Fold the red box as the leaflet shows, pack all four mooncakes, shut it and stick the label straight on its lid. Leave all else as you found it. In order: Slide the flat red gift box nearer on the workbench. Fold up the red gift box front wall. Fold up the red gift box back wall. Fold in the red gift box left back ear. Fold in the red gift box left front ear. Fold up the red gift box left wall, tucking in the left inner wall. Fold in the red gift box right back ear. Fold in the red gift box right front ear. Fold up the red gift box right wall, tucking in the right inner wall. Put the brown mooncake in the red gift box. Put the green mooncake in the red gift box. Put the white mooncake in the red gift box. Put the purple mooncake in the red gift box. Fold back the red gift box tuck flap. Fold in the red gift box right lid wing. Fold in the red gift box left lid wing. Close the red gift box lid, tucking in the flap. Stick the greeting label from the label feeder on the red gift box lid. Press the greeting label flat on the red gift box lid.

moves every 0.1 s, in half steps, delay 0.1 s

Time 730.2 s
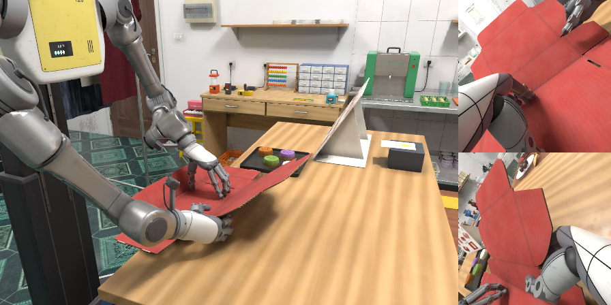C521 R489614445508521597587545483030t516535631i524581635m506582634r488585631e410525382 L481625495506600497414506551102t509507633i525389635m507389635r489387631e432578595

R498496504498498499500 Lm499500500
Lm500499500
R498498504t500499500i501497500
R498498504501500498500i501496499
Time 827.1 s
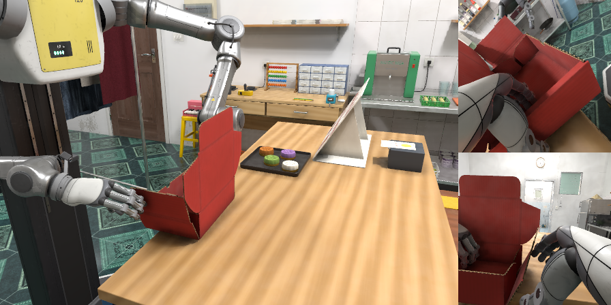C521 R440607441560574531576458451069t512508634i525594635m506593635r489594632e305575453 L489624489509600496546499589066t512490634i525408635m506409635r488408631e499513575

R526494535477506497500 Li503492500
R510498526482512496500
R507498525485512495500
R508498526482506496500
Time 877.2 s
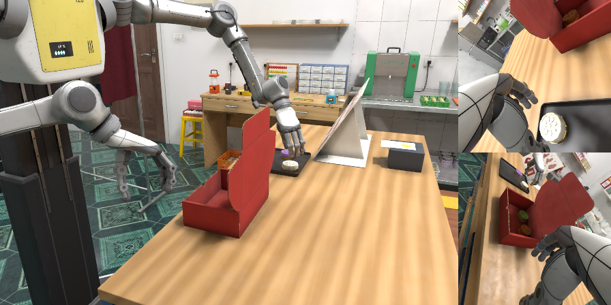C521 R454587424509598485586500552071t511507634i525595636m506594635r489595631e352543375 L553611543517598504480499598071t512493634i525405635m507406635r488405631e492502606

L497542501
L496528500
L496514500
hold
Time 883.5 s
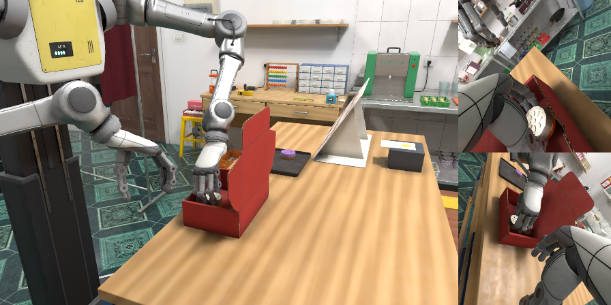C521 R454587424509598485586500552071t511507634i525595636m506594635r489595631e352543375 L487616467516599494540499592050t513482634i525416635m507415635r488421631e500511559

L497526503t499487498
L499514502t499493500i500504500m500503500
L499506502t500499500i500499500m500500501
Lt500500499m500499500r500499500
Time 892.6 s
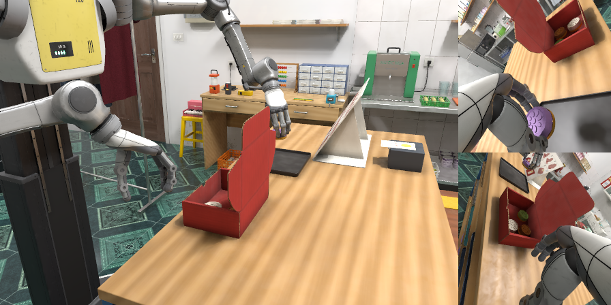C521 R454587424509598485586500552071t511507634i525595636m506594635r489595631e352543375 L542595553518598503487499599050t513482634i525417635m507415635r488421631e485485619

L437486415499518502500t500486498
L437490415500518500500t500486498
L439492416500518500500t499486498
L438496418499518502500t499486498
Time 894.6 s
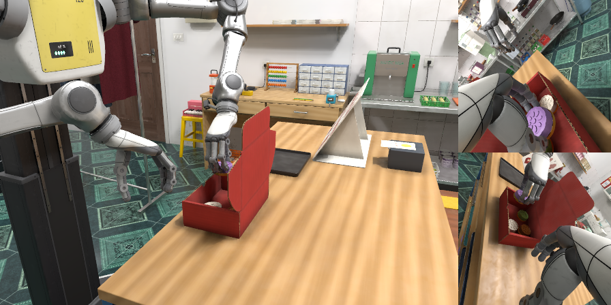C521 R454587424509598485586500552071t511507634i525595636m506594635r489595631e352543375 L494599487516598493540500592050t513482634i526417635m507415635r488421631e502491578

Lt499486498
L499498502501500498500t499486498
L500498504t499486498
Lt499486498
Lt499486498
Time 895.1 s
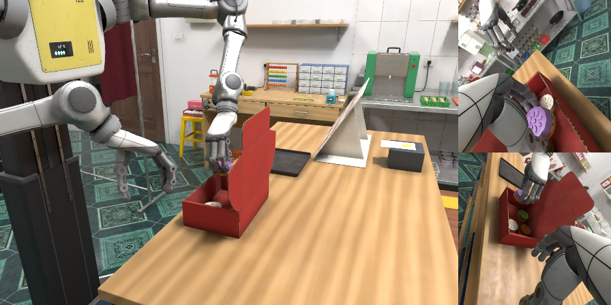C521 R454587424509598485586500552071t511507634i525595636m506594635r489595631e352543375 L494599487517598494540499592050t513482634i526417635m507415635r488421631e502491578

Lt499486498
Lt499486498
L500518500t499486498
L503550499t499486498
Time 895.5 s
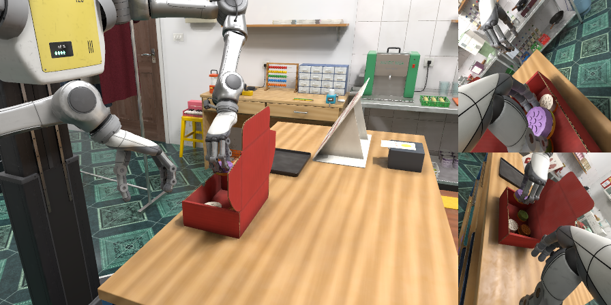C521 R454587424509598485586500552071t511507634i525595636m506594635r489595631e352543375 L495599487517598494540499592050t513482634i526417635m507415635r488421631e502491578

L504572500t499486498
L502578501t499486498
L499570502t499486498
L497556503t499486498
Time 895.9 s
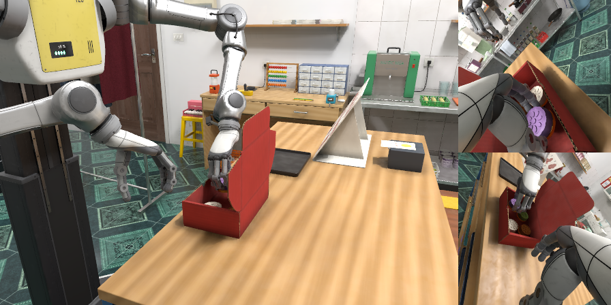C521 R454587424509598485586500552071t511507634i525595636m506594635r489595631e352543375 L495614487516598494540499592050t513482634i526417635m507415635r488421631e501503577

L498540504t499486498
L499528502t499486498
L499516502t499493500i499504500m500502500
Lt500499500i500500501m500500501
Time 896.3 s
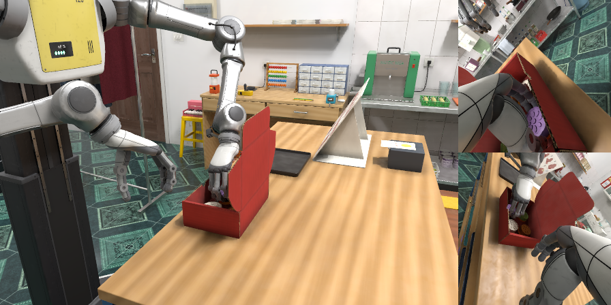C521 R454587424509598485586500552071t511507634i525595636m506594635r489595631e352543375 L496623487517598494540499592050t513482634i526417635m507415635r488421631e499513576

Lt500501500i500499500m500499500r500499500
hold
Li500499499m500499499r500498500
Lt500501500i500499500m500499500r500498500
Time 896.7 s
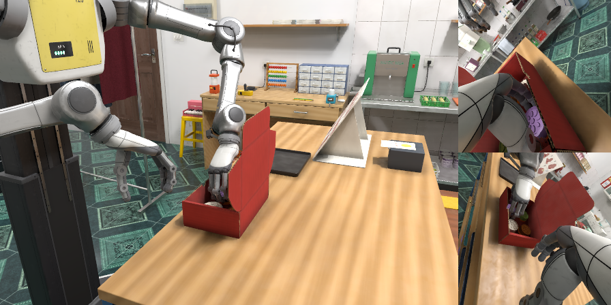C521 R454587424509598485586500552071t511507634i525595636m506594635r489595631e352543375 L495623487517598494540499592054t513484634i526415635m507414635r488420631e498514576

Lt499505500i500495500m500495500r500494500
Lt499508500i500492500m500493500r500489500
Lt499506500i499494500r500489500
Lt500502500m499498500
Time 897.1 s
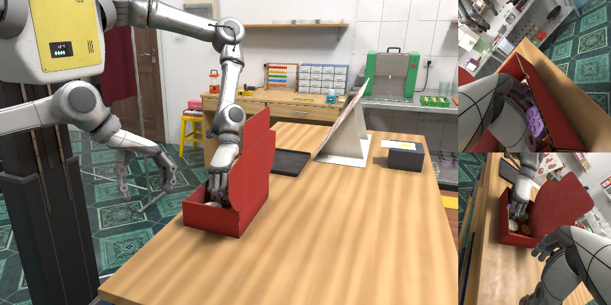C521 R454587424509598485586500552071t511507634i525595636m506594635r489595631e352543375 L495623487517598494540499592066t512490634i526409635m507408635r488411632e498514576

hold
hold
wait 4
L497486501
L497464501
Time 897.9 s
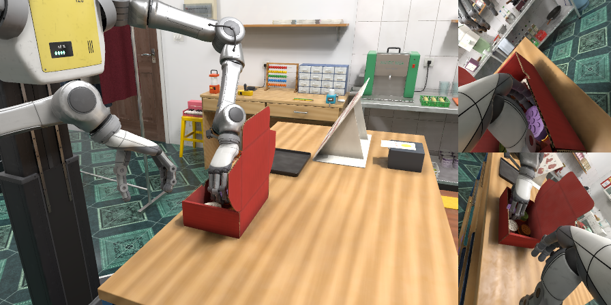C521 R454587424509598485586500552071t511507634i525595636m506594635r489595631e352543375 L495623487517598494540499592068t512491634i525407635m506407635r488407631e498514576

L497438501
L494416504
L490412507501492503500t501496500i500504500m500503500r500503500
L493424510500478504500t501494500i500505500m500505500r500505500
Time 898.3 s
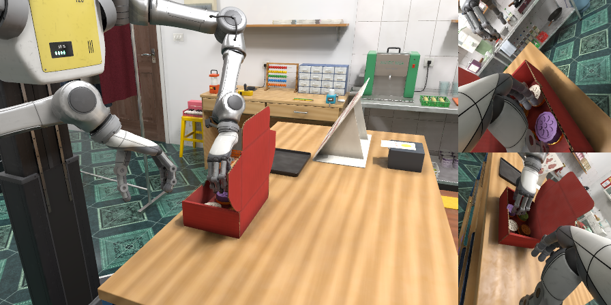C521 R454587424509598485586500552071t511507634i525595636m506594635r489595631e352543375 L495611487517598493540499592068t512491634i525407635m506407635r488407631e500503578

L492438518500468504500i500505500m500505500
L490446528500466504500t501496500i500505500m500505500r500505500
L487454536500466504500t500501500i500501500m500501500r500505500
L483462543500464504500t500496500i500502500m500501500e485490554
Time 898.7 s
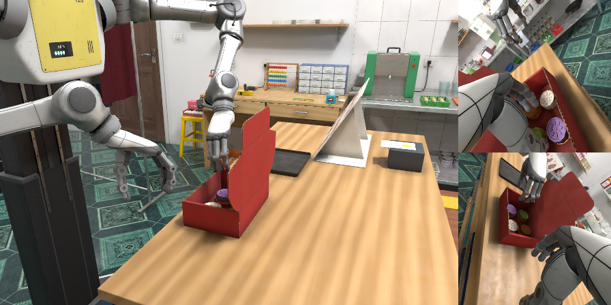C521 R454587424509599485586500552071t511507634i525595636m506594635r489595631e352543375 L493597491515599497521500598056t513485634i525413635m506413635r488412631e500495586

L481470548500464504500t500499500m500501500r500501500e482494556
L479478552500466504500i500501500m501500500e477508558
L481486542501474503500t500495500i500504500m500503500
L490494522501486503500t500499500i500501500m500501500
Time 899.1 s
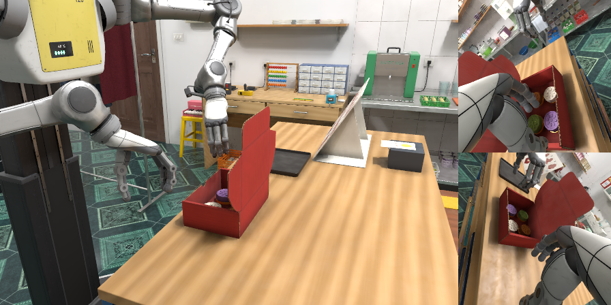C521 R454587424509598485586500552071t511507634i525595636m506594635r489595631e352543375 L490591501512599501495500600053t513483634i525415635m506414635r488415631e495494599

Lt500497500i500501500m500501500
Lt500501500m500501500
hold
hold
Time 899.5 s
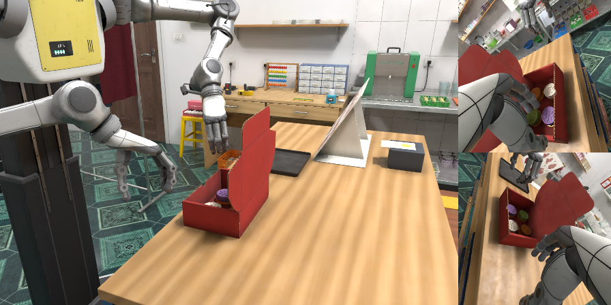C521 R454587424509598485586500552071t511507634i525595636m506594635r489595631e352543375 L489590503511599502488499599049t513481634i525417635m506415635r488415631e494495602

hold
L495498502
L496498500
hold
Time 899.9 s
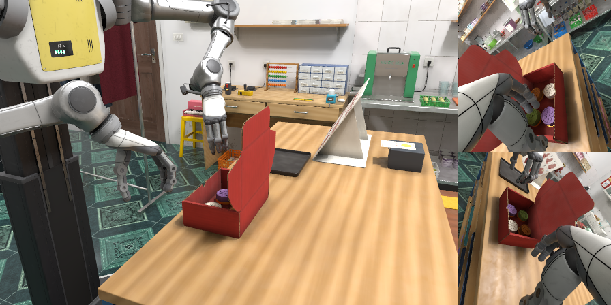C521 R454587424509598485586500552071t511507634i525595636m506594635r489595631e352543375 L488590504511599502488499599049t513482634i525417635m506416635r488415631e494495602

hold
hold
R513494510513508501500t500501500i500499500m500498500r500498500 L489450500493488495500
R528490517528514501500t501504500i500495500m500495500r500495500 L484404493488476493500
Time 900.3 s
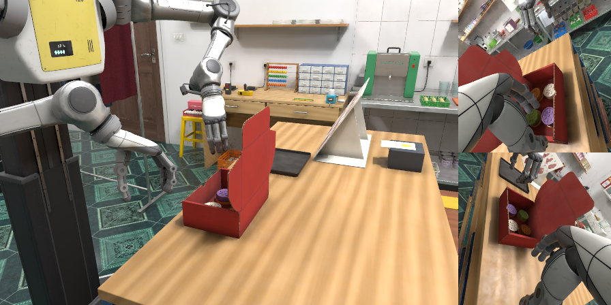C521 R454587424509599486586500551071t511507634i525595636m506594635r489595631e352543375 L488589503511599502488500599049t513482634i525417635m506416635r488415631e494495602

R535486511532518501500t501508500i500492500m500492500r500492500 L494388478485470494500e496466514
R537484501532518501500t502510500i500490500m500490500r500490500 L515396456485470494500e510468483
R540484489531518503500t502511500i500490500m500489500r500489500 L532408442485470494500e517476466
R540484483531518503500t502510500i500489500m500489500r500490500 L542418435486472492500e519486456
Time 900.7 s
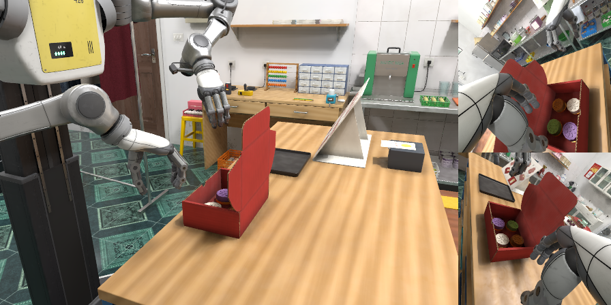C521 R462585427507599508592491539053t513516634i525585636m506585635r489585631e355545376 L489567497516598494467511594049t513482634i525417635m506416635r488415631e493490605

R539486482534518502500t501508500i500495500m500495500r500495500 L547430433484470491500e522492446
R534484482532518501500t500502500i500496500m500497500r500497500 L549436434484470491500e524494441
R531484483532518501500t500503500i500498500 L548442436484470493500e522498440
R532484481532518501500t500504499i500495499m500497499 L551446435484470491500e523502434
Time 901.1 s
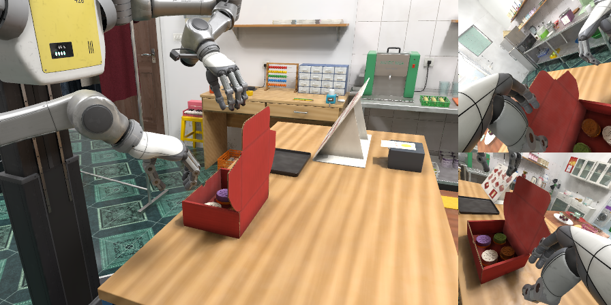C521 R470581423507595531596486523037t514524634i525577636m506577635r489577631e358545376 L500552482523596488448523583049t513482634i525417635m506416635r488415631e498487594

R531488483532520501500t500501500i500499500m500499500 L552456436484470491500e520510430
R532488481532520501500t500500501 L552462436484470491500e516516428
R531490483532518501500t500499500 L551470439484470491500e512518429
R531490485530518502500 L551474439484470491500e508520427
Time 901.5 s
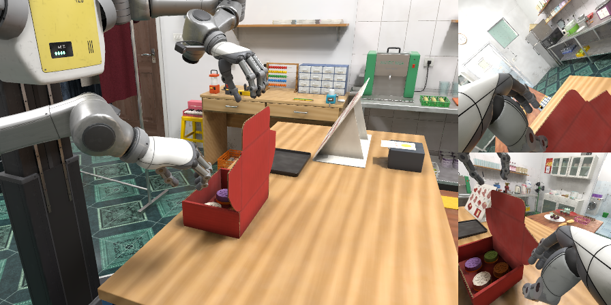C521 R478579420511585552598484506034t514525634i525575636m506575635r489577631e360547378 L512544468531594483433534566049t513482634i525417635m506416635r488415631e501488580

R530490487530518502500e515516515 L550484441484470491500e506526426
R528494491531518503500 L548500447484470491500e503538425
R528496491532518501500 L540524459484470491500e499554434
R529490489532518501500 L531534470484472491500e495554443
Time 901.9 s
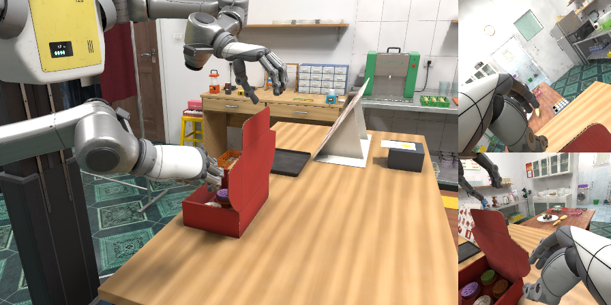C521 R485577418517571569598486490034t515526634i525575636m506575635r489577631e362550380 L523542456540590481423544546049t513482634i525416635m506416635r488415631e503493565

R527496494531520503500 L515532487490484493500
R527494499531520503500
R527498503531518503500
R525500507530518502500
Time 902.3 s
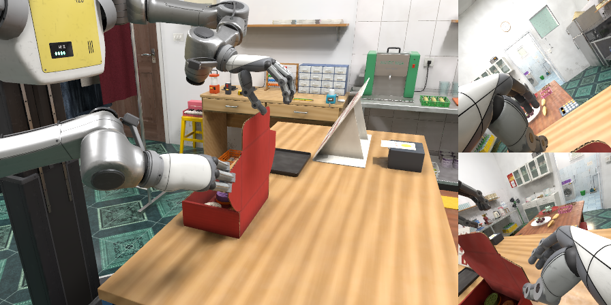C521 R491576416526553581596493474034t514526634i525575636m506575635r489577631e364555384 L526546452545587480420549535049t513482634i525417635m506416635r488415631e502500558

R524504510530518500500
R520506513530518502500
R512504512519512502500 L499500502500498500500
hold
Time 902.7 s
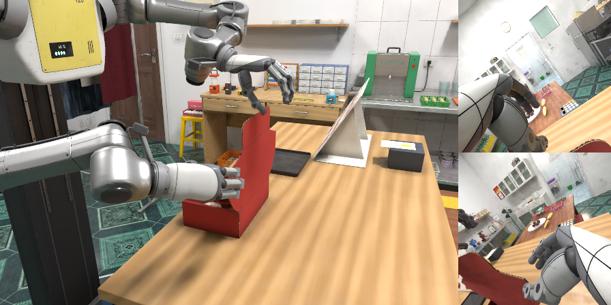C521 R497576418536535587592502461034t514526634i525575636m506575635r489577631e366561390 L526547452545587480420549535049t513482634i525417635m506416635r488415631e502500558

hold
hold
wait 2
R500496504 L500498504
hold
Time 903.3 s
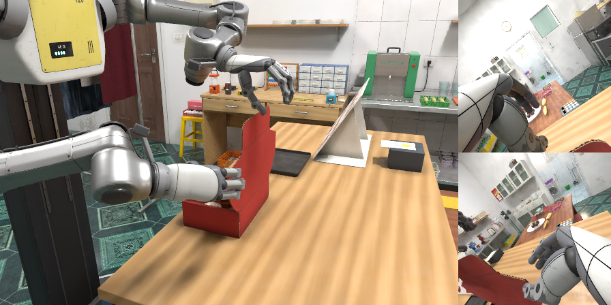C521 R497576418537535586592502460034t514526634i525575636m506575635r489577631e366562391 L526547452545587480420549535049t513482634i525417635m506416635r488415631e502501557

hold
hold
R515508540t500502501i500496500m500496500r500496500
R531518575t501504501i500494500m500495500r500495500
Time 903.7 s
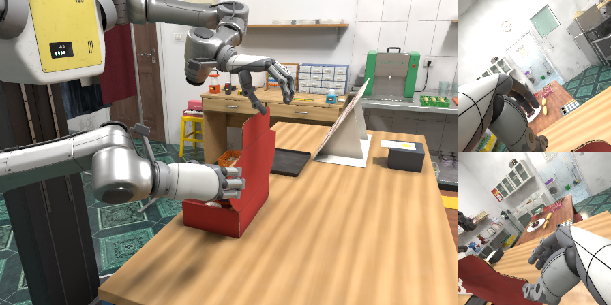C521 R497576419537535586592502460034t515526634i525575636m506575635r489577631e366562391 L526547453545587480420549535049t513482634i525417635m506416635r488415631e502500558

R540520594i500494500m500495500r500495500 L500498504
R539516589500500500500t501506500i500494500m500495500r500495500
R532510575t501506500i500494500m500495500r500495500
R523504558t501506500i500494500m500495500r500495500
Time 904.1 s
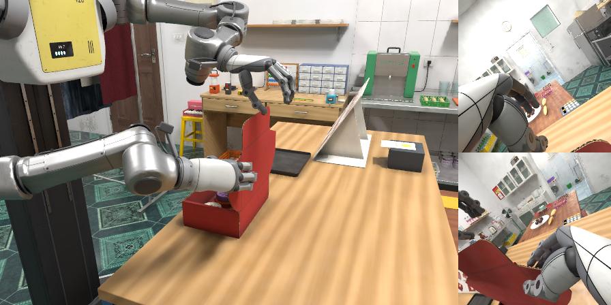C521 R506580437536534587592502461021t515531635i525568636m506569635r489570631e374568401 L527547453545587480420549535049t513482634i525417635m506416635r488415631e502500558

R513500536t501505500i500494500m500495500r500495500
R505498518t501505500i500494500m500495500r500495500
R499498506t501505500i500494500m500495500r500495500
Rt501505500i500494500m500495500r500495500
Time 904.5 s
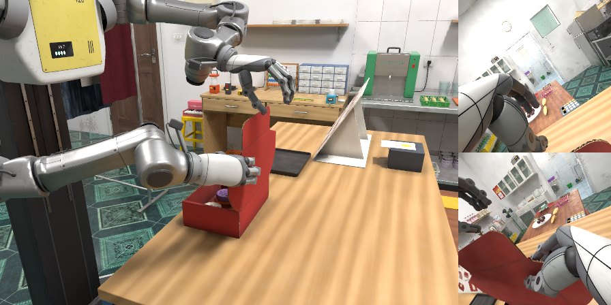C521 R509581444536534587592502461007t516538635i525560636m506562636r489563631e378571407 L527547453545587480420549535049t513482634i525417635m506416635r488415631e502500558

Rt501505500m500495500r500495500
Rt501505500m500495500r500495500 L497500503
R498500504t501510496i498492497m500498498r500493500 L496512505
R498502504t502521491i497487494m500496496r500493500 L490522509
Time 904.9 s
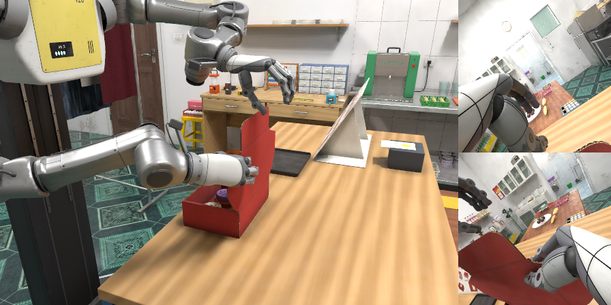C521 R509581443536534587592502461000t517541635i525557636m506557636r489558632e378571408 L526547453545587480420549535049t513482634i525417635m506416635r488415631e502501558

Rt503529486i496483492m500494495r500495498 L476518514
Rt503529487m500494497r500493497 L463508519
Rt503528488r500492496 L459508519e498508504
R497502501t503528488i501483493r501493497 L461512518
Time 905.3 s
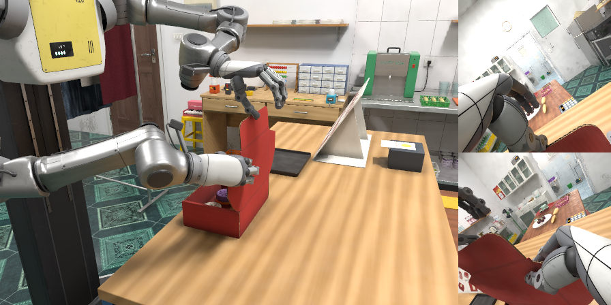C521 R509581444536534587592501461000t517542634i519555635m507556634r488556632e378571408 L521550456545587480420549535047t514479634i525417635m506416635r488415631e501504559

Rt503528487m499495498 L465520515t499505500
Rt503529487m499496498 L468526514501500503500
Rt502529487 L478528510505500509500t498510501
Rt502529487 L489524504507500514500t498511501
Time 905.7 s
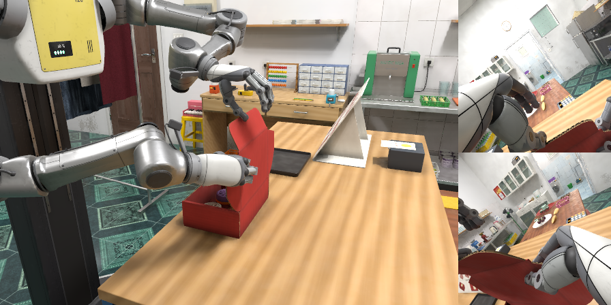C521 R508581444536534587592501461000t517541635i519554635m506556634r489556632e378571408 L514554459544588481419548535044t514476633i525417635m506416635r488415631e501507560

Rt502529487m500496499 L495518502508500517500t498510501e502490496
Rt502529487 L497516503509500519500t499509500
Rt502529487m500497499 L497516503508500521500
Rt501529487 L497520501508500521500
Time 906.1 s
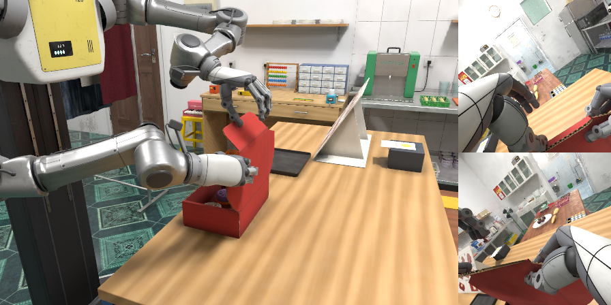C521 R508581444536534587592501461000t517541635i519554635m506556635r489556632e378571408 L513558459532594486414535537048t513481634i525417635m506416635r488415631e501505560

Rt501529487 L499522502510500522500t499508500
Rt501529487 L499524502510500522500
Rt501529487 L502528501511500525500t499507501
Rt501529487r500493496 L502528501513500530500t499507501e502488490
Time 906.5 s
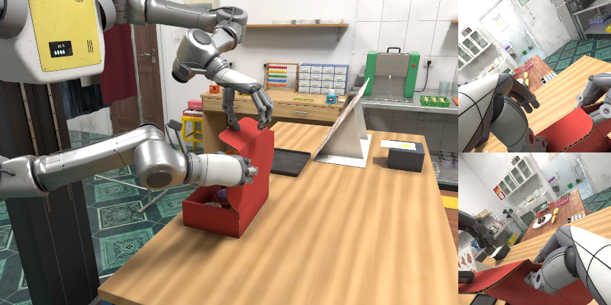C521 R508581444536534587592501461000t517541635i519554635m506556634r489556632e378571408 L512562459516598493410518539050t513483634i525417635m506416635r488415631e501504560

Rt500529487 L502526501513500530500e502486486
Rt500529487 L502526501513500530500e501488487
Rt500529487r500494497 L504526502513500530500
Rt499522491i502485493m500498499r500496498 L504526500513500530500t499504500
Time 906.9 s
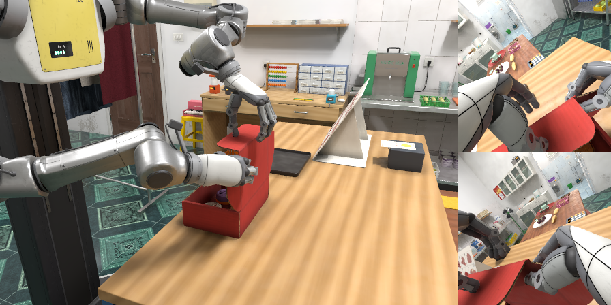C521 R508581444536534587592501461000t517541635i519554635m506556634r489556632e378571408 L512568460494600503408493539053t513485634i525417635m506416635r488415631e502502557

R500500500t500508498i501495499m500499500r500498499 L503526499513500530500
R500498500t500499500i499500500m500501500r500501500 L503526499513500530500t500501500i500501500m500502500r500502500
Ri499501500 L503526499511500529500t501494500i500505500m500505500r500505500
R500498500i499505501m500501500r500501500 L502528501510500526500t502490500i500508500m500508500r500509500
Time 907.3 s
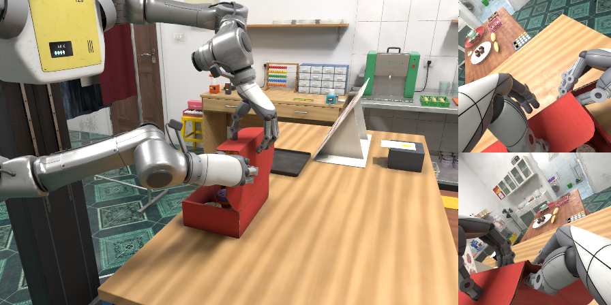C521 R508581444536534587592502461001t516538635i519553635m506556634r489556632e378571408 L512573460471595513413468537055t512489634i525417635m506417635r488416631e501501553

R493498490t500501499i499503500m500502500r500502500 L504526502t502488500i500510500m500510500r500510500
R484500476t500500499i500503499m500504500r500505500 L506522501500500500500t500501499i500511500m500511500r500511500
R471502446t499496499i501514499m500508500r500509500 L506514501495500487500i500511500m500511500r500511500
R459506419t499492499i503512498m500509500r500509499 L504510502491500476500t500498500i500508500
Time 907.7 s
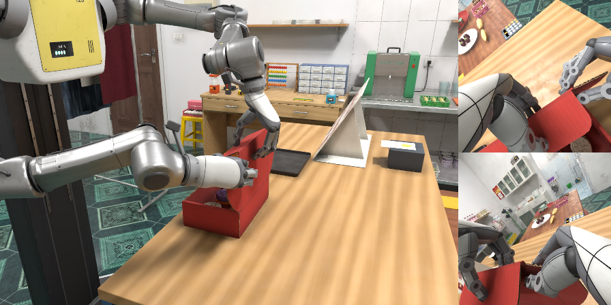C521 R507581440536534587592502461004t516537634i519555635m506559634r489560632e377570406 L513578459463592516416460536042t512488634i525430635m506430635r488429632e501503549

R458510403t498491500i503516501m500510501r500509500 L503506503489500471500t501487500i500500499m500498499r500502500e501510518
R460512402t500499500i503504501m501503500r500503500 L503506503486500472500t501486500m500496499
R462508402500504500500t500499500i503503501m501504500r500504500 L503504503489500475500t501489499
R466504400497510501500t499496500i502504500m500505500r500506500 L503504503489500480500t500493499
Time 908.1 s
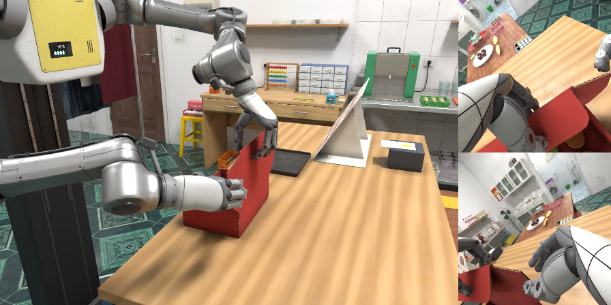C521 R498584419537534586592502460023t515530634i523570635m506569635r489569631e369563394 L514579459480598509410478539034t513481634i525432635m506431634r488433632e501505553

R475502402495512502500t499492500i501508500m500509500r500509500 L501502503492500483500t500493499i500503500m500503500r500503500
R491502406495514502500t498490500i501510500m500510500r500510500 L500502504494500489500t500494500
R522502429497514501500t498489500i501511500m500511500r500511500 L498500504496500494500t500495500r500503500
R553506458497514501500t498489500i500511501m500511501r500511500 Lt500496500r500501499
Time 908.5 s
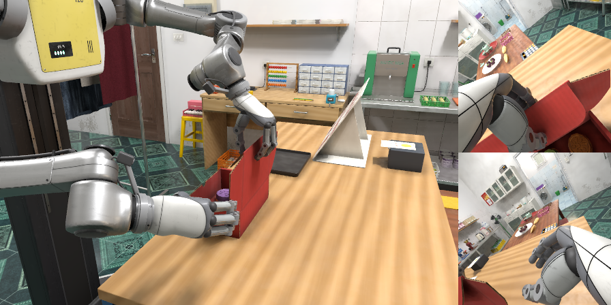C521 R495585398545537582587501451041t514522634i525579635m507579635r489579631e363559388 L515580459490599505409489540028t514477634i525434635m506433634r488434632e500508555

R567510501497514503500t498490500i500510501m500510501r500510500 L500500504501500503500t500499500i500499500m500499500
R568512534495514502500t499495500i500506500m500506500 L498498504505500509500t500501500r500499500
R556512557495514502500 L494494504506500516500i500498500m500498500r500498501
R544510569496514500500 L489492504507500518500t500501500i500498500m500498500
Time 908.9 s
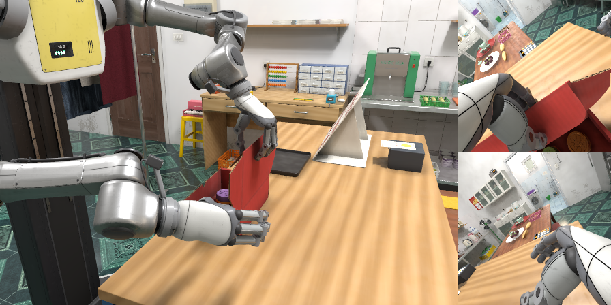C521 R509587398551539576583501444063t512511634i525590636m507590635r489591631e373560391 L514580459485599507410484539030t514479634i525433635m506432635r488434632e501507555

R533510574496516500500 L489488506506500516500t500501500i500498500m500498500r500498500e503480484
R524514574496516500500 L489484506505500513500t500502499i500497500m500497500r500497499
R515514574497514501500 L489476506503500508500t500502499i500493500m500492500r500494499
R511512570498514499500 L489468504t500501500i500489500m500489500r500491499
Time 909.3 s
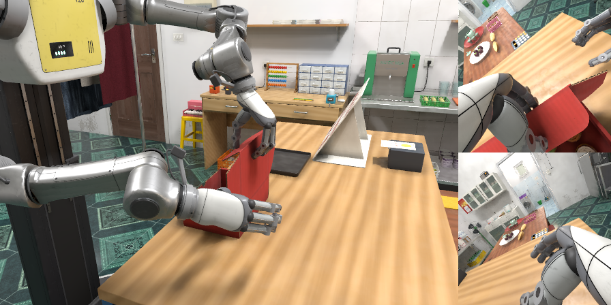C521 R515591412558542570576501436063t512511634i525590635m506590635r489591631e378571407 L512577460474596511412471538041t513484634i525428635m506428635r488429632e501503553

R504508545498510499500 L492458503497500492500i500489500m500490500r501488499
R500502520 L495450502495500487500i500495500m500496500r501492499
R499498506 L494436504496500489500t500498500i500501500m500501500r500497500
L484428506t501495500i500502500m500501500r500502500
